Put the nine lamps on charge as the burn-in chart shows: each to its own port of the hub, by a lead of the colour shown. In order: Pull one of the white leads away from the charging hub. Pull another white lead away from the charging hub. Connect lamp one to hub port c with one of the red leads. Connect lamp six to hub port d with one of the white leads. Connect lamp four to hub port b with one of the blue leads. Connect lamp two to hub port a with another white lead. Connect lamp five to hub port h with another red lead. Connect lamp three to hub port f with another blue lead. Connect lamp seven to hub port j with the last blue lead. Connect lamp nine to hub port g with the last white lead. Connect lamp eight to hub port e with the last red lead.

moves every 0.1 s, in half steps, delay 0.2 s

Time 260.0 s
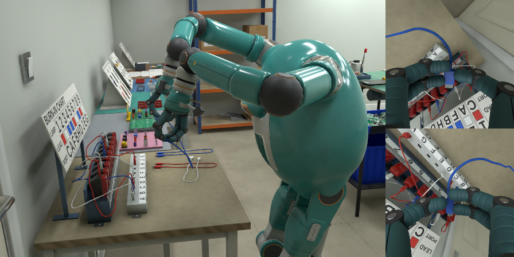C517 R472588562467594497585528456004t500488629i512507631m488511630e502515636 L479588512461592491438467429007t500514629i512493630m488487630e549547461

R494508485543426544500 L492508485447572520500
R490504485545434544500 L492504487447564520500
R484510484549440546500 L492510487445558519500
R474512481552446551500 L490512487445552521500
R463512477559450558500e530502423 L485516488443548523500
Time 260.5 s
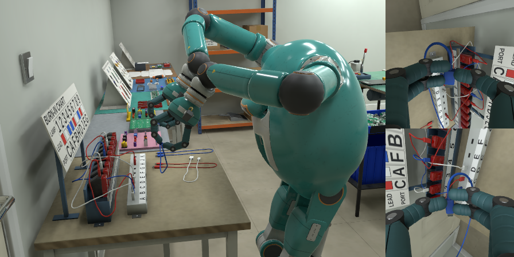C517 R469589557436577493569561537004t500488629i512507631m488511631e506511629 L476589508437576487422437509007t500514629i512493630m488487630e559546456

R451514476565454564500e533516409 L483518488438544525500
R441516474566464567500 L481520488434538526500
R434518476567474565500 L481524490434534526500
R430516477561482560500e517580430 L479522489436528526500
R432516477552490553500e495598463 L479522489438522527500
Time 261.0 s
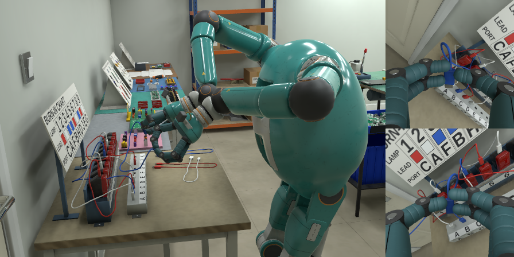C517 R459592552410542490513548587004t500488629i512507631m488511631e513515608 L472592505418554482450446567007t500514629i512493631m488487630e563550455

R437518484537496539500e479596491 L481520492445518523500
R443520491525500525500e475586507 L483518494453512520500
R448520496512502514500e478570515 L487512494462508517500
R454524496e481562520 L491512495472504513500
R458530499e486560518 L494508497485502508500
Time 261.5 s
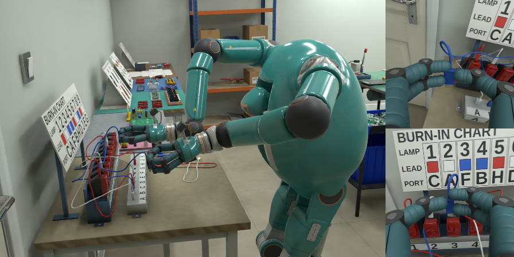C517 R439596545401500488488498599004t500488629i512507632m488511631e512538599 L466598502404520480478490597007t500514629i512493631m488487630e561560455

R462532499e490558517
R470530498e492554513
R478522499e495542511
R488512499e497524508
hold
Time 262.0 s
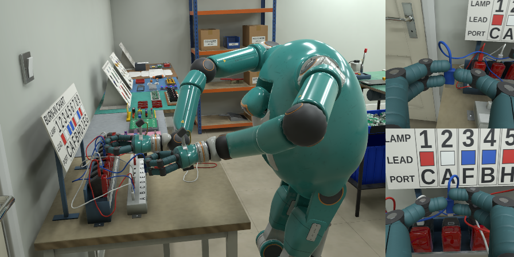C517 R429603544401499489489497599004t500488629i512507632m488511631e508555603 L465600501403511480480502598007t500514629i512493631m488487630e560563456

hold
hold
R500508502
R498514502
R498518500500502500500
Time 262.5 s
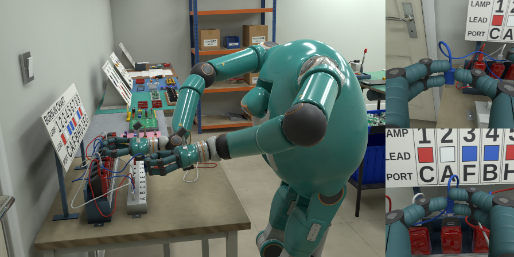C517 R427605544401499488488497599004t500488629i512507632m488511631e508558604 L465600501403511480480502598007t500514629i512492631m488487630e560563456

R498516500500502502500
R500514500
R500510500
R498508500
R500508500
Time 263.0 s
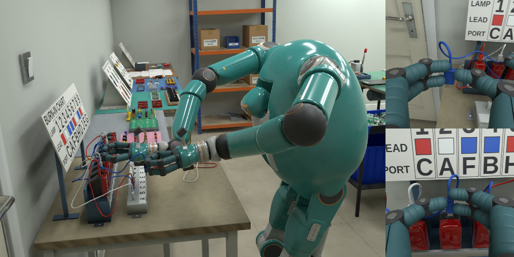C517 R427609544401498489489497599004t500488629i512507632m488511631e509563603 L465600501403511480480502598007t500514629i512492631m488487630e560563456

L500500500
hold
hold
R498504500500498498500
R498506500500494498500
R498508500500496500500
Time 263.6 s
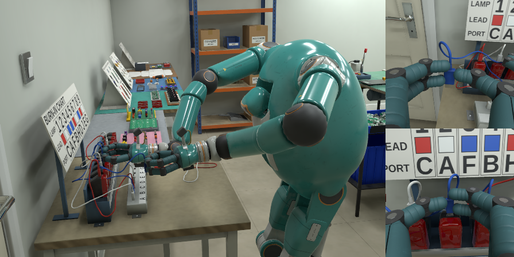C517 R427610544401498489489497599004t500488629i512507632m488511631e510564603 L465600501403511480480502598007t500514629i512492631m488487630e560563456

R500510500500502502500
R502512500500508502500
R500514500500510498500
R498514500
R498516502499498494500
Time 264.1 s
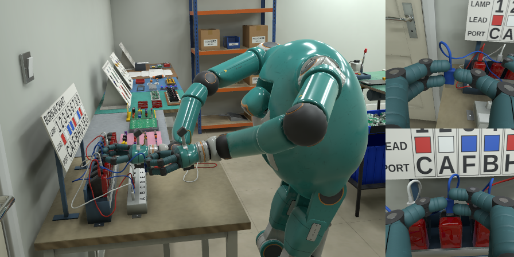C517 R427610544401496491491497600004t500488629i512507632m488511631e511565602 L465600501403511480480502598007t500514629i512492631m488487630e560563456

R498518502501492494500
R500516502500490500500
R500518502
R500518500500502500500
R500518500500504498500
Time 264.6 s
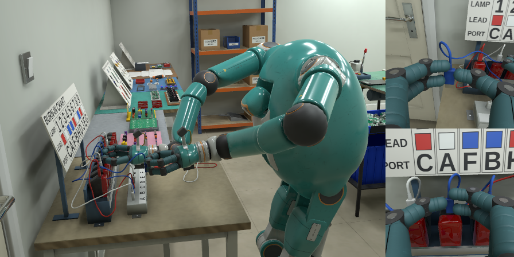C517 R426611544401497487487497599004t500488629i512507632m488511630e510565603 L465599501403511480480502598007t500514629i512492631m488487630e560563456

hold
hold
R500510500t500513492i500489492m500489494
R500504500t500505496i500498495m500496497
R502502500t500497500i500507498m500503500
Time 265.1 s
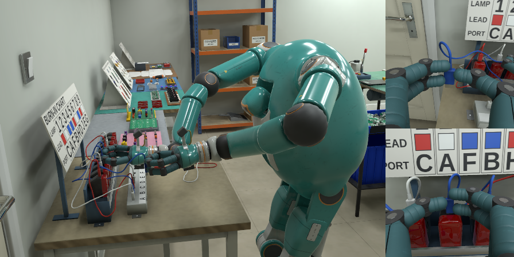C517 R426611544401497489489497599004t500488629i512507632m488511630e511566602 L465600501403511480480502598007t500514629i512492631m488487630e560563456

R502500500t500494501i500510499m500506500
R504500500t500493501i500510500m500507501
R506500503i500506501m500507501
R512498503t500498500i500502500
R520496502
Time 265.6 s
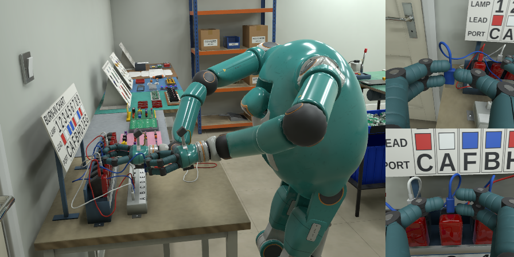C517 R427611544401498489489497599017t500482630i512516630m488516630e510565603 L465599501403511480480502598007t500514629i512492631m488487630e560563456

R530492502m500502500
R538488505m500499500
R541484513496502498500m500498500 L500502504
R541480523495502495500 L499504512
R541476539491500491500 L495506524
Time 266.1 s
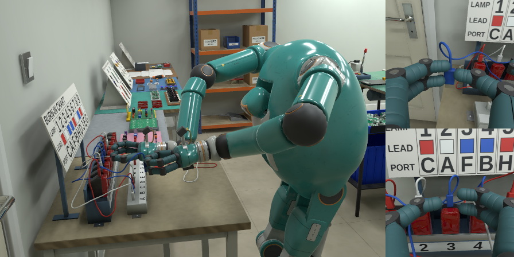C517 R433609545401498489489497599020t500481630i512517631m488520631e508559604 L465599501403510480480502598007t500514629i512492631m488487630e560563456

R544472554488500486500 L492508533
R542470568484502484500 L491508543
R541470576480502481500 L492510551
R537472577478504479500 L489512559e453524535
R533476577475506477500e481460588 L486514567e438512543
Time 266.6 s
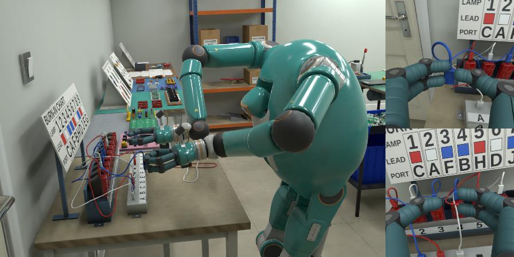C517 R446602557401507489490508599019t500481630i512517631m488518631e502543615 L463601508403511480480502598007t500514629i512492631m488487630e555568459

R526480580463508473500 L485514573e429504552
R523488590452512466500 L484518577e426504557
R518482597440520460500 L482514578e432506564
R515484603429530455500 L484516581e441516567
R513486604421540452500 L484518581e443512571
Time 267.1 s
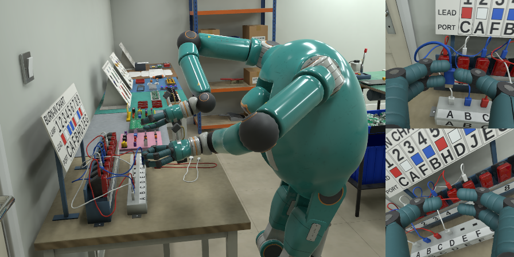C517 R455596579405528490502539592019t500481630i512517631m488518631e496532642 L459604527403511480480502598007t500514629i512492631m488487630e538571472

R513488604420548450500 L482520578e448512574
R512488600422556450500 L482518576e461520572
R512486594428562451500 L483518574e469524569
R516490583435564454500 L483522570
R517492571445564459500 L484520565500502500500
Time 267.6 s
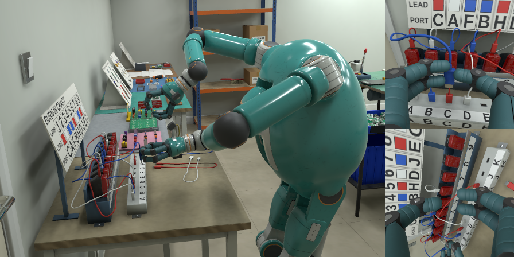C517 R460592610425565492562574525019t500481630i512517631m488518631e504531683 L454610551403511480480502598007t500514629i512492631m488487630e524576492

R521494561452564462500e542488550 L485520557
R523494555458564463500 L486520551
R526494552462566463500 L487522543
R528498550466570464500 L485526536
R531496546470570466500 L482528534
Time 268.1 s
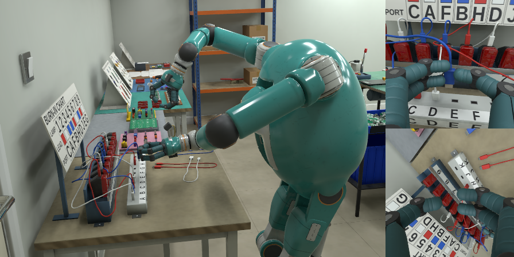C517 R465590627448585495577545455019t500481630i512517631m488518631e517528701 L450614566403510480480502598007t500514629i512492631m488487630e519582509

R529496544476568469500 L480532534
R526498537481564471500 L480532530
R522498531487556476500e515488510 L483530526500502498500
R519498523490544481500e509492505 L485526520
R514498514494532487500e506496503 L488520513
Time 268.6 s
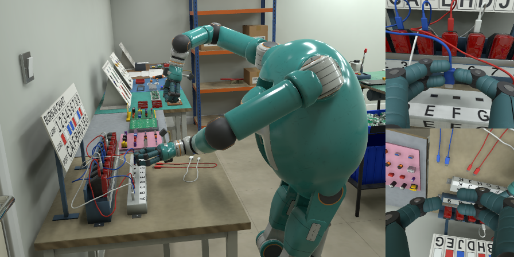C517 R475590640475597497533505406019t500481630i512517631m488518631e524528707 L444623576403511480480502598007t500514629i512492631m488487630e519587520

R507500507499516494500e502496500 L493508507
R502500502500504498500 L498502502
R500502500
hold
hold
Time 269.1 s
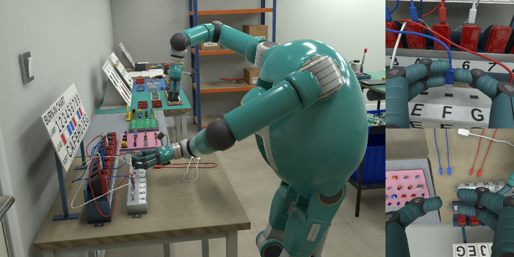C517 R477589643482598498514500401019t500481630i512517631m488518631e526526708 L442627579403511481481502598007t500514629i512492631m488487630e519589525

L502506500
L502512500502498500500
L502516500
L502514500500498502500
L502514500
L500512500
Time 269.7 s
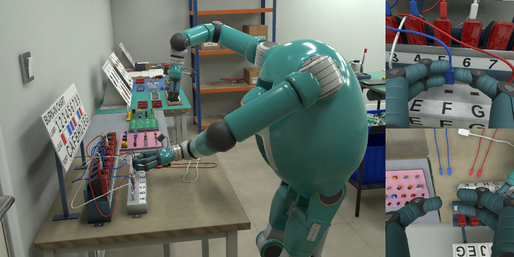C517 R477589643483598498514500401019t500481630i512517631m488518631e526526708 L443629579403512480480501598007t500514629i512492631m488487630e520590526

L500508500
L500506500
hold
hold
hold
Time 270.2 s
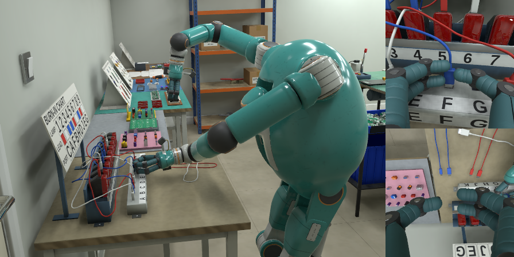C517 R477589643482598498514500401019t500481630i512517631m488518631e526526708 L443631579403510480480501598007t500514629i512492631m488487630e520592527

L500504500500502498500
L500506500500506498500
L502508500500506500500
L504508500500498504500
L502510500500492502500
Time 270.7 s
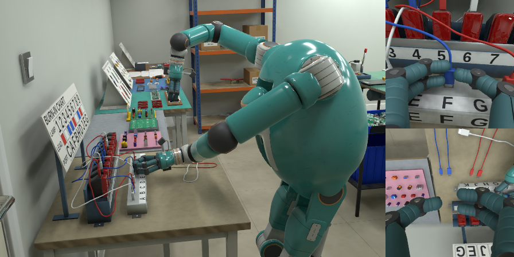C517 R477589643482598498514500401019t500481630i512517631m488518631e526526708 L443632579402511482482501598007t500514629i512492631m488487630e520592526

L500512500500490498500
L500514500501494494500
L500516500501502494500
L500518498500508496500t500486491i500513492m500512494
L500516498500510500500
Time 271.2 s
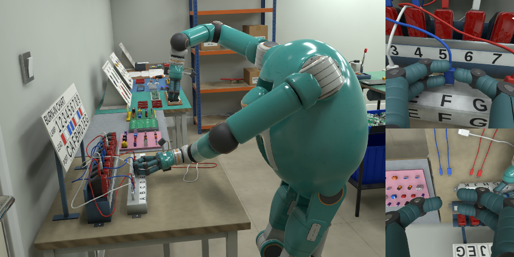C517 R478589643483598498514500401019t500481630i512517631m488518631e526526708 L443633579403511477477501597007t500514629i512492631m488487630e521593529

L500514498
L500514500500498500500
L500514500500494498500
hold
hold
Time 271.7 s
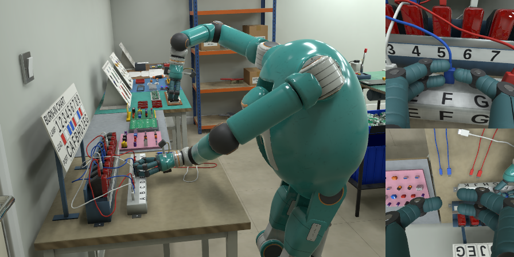C517 R478589643482598498514500401019t500481630i512517631m488518631e526526708 L443633579402510480480501598007t500514629i512492631m488487630e521593527

L500508500
L500502500t500490494i500508495m500508496
L500500500t500499498i500498498m500501498
L502500500t500505500i500491499m500496500
L502498500t500506501i500490500m500495500
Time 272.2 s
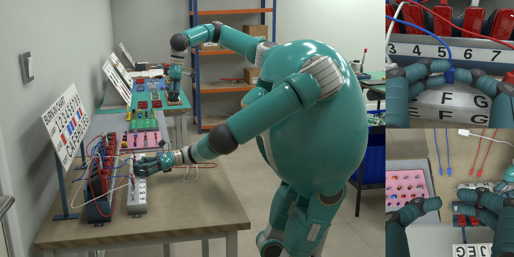C517 R477590643483598498514500401019t500481630i512517631m488518631e526526708 L443633579403511480479501598007t500514629i512492631m488487631e521593528

L504498500t500506501i500491501
L512496501t500502500i500496500m500498500
L522496505i500499500
L529492508
L535488506
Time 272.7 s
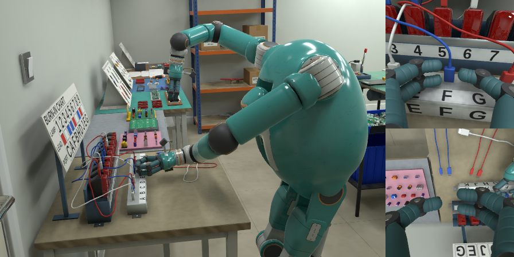C517 R477589643482598498514500401019t500481630i512517631m488518631e526526708 L445633579403511480479501598020t500519629i512482631m488482630e521593527

L538482501502500500500
L537474491504500499500
L537462478511498495500
L536454468515496492500
L537450460519496490500
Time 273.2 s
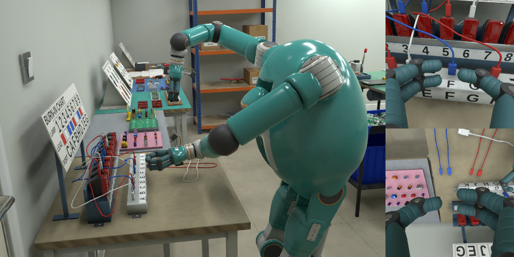C517 R477589643482598498514500401019t500481630i512517631m488518631e526526708 L455627579403513480480498598020t500519629i512482631m488482630e521592523

L536448454524496489500
L534450454526494489500
L532454454530492490500
L530458453540488487500
L528460451550480484500
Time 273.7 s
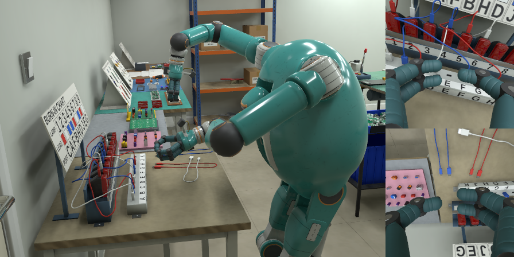C517 R477589643482598498514500401019t500481630i512517631m488518631e526526708 L465613567406527481475480595020t500519629i512482631m488482630e522587506

L527458449564472484500
L525460445577464483500
L523460442583452480500e540538473
L521462444583446478500e535546492
L520468450577442479500e523538507
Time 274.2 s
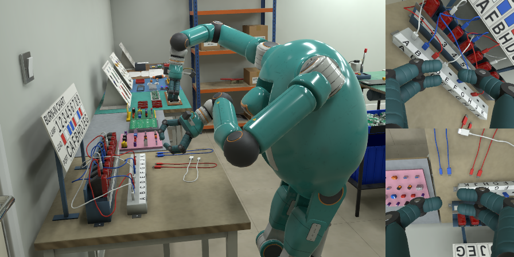C517 R477589643482598498514500401019t500481630i512517631m488518631e526526708 L473602553417552482448438559020t500519629i512482631m488482630e530589492

L518472454567442482500e501490488
L517476460561440481500e489440460
L519478462559436479500e490426452
L520480466555434481500e495436459
L522486470549434480500e500448468
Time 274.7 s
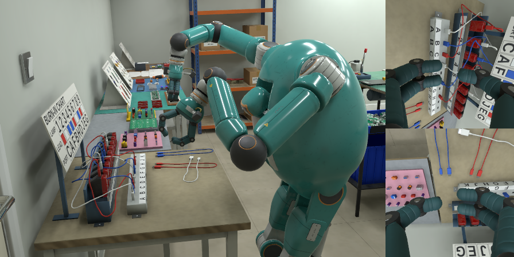C517 R477589643482598498514500401019t500481630i512517631m488518631e526526708 L479595540438577487426437475020t500519629i512482631m488482630e534589487

L524486473545432479500e501454472
L523486475541428479500e505454474
L523490477537428478500e508450471
L523488479533430480500e512436465
L523494481527434479500e516432466
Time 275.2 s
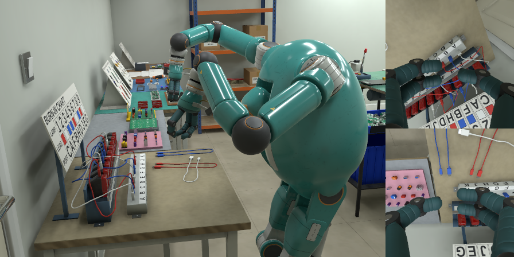C517 R477589643482598498514500401019t500481630i512517631m488518631e526526708 L486591533461592492456474414020t500519629i512482631m488482630e534575477

L520492482523440481500e518434472
L516494488516450484500e515446478
L513498492512462487500e510460485
L507498495507478493500e507474491
hold
